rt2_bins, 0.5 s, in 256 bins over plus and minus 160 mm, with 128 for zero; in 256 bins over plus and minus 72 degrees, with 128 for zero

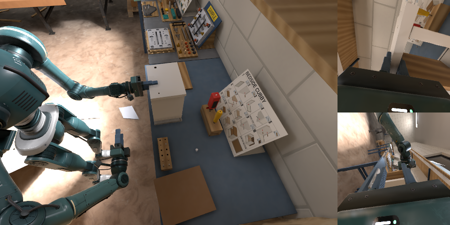R 422 -148 1030, 0 100 -2, -1 2 100, 42. L 623 80 1092, 100 1 1, 1 -1 -100, 16. Base. Camera 598 -487 1712, 9 53 -85, 99 -16 1

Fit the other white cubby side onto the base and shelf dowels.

0 128 128 128 128 128 128 158 128 128 133 128 129 128 163 128 128 128
